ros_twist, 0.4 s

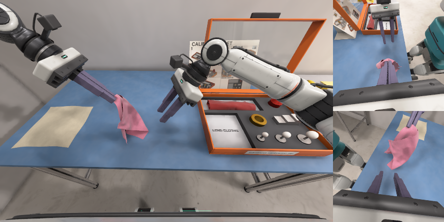R 428 15 143, -11 53 -84, 97 23 2, 40. L 437 187 220, -4 -62 -78, -99 -7 10, 2. Base. Head 0 48. Camera 149 0 472, 67 0 -74, 0 -100 0

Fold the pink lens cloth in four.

right_twist: {linear: {x: 0.003, y: -0.057, z: 0.023}, angular: {x: 0.61, y: 0.11, z: -0.27}}
right_gripper: {position: 0.040}
left_twist: {linear: {x: -0.001, y: -0.023, z: 0.169}, angular: {x: -0.25, y: -0.16, z: -0.11}}
left_gripper: {position: 0.000}
cmd_vel: {linear: {x: 0.000, y: 0.000}, angular: {z: 0.000}}
head: {pan: 0.00, tilt: 0.00}
